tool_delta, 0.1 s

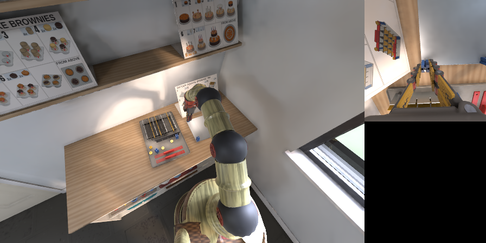R 57 984 706, 0 100 0, 36 0 -93, 21. Base. Camera 1865, 0 83 56, 100 0 0

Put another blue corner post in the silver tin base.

R500500508500500500490 B500500500
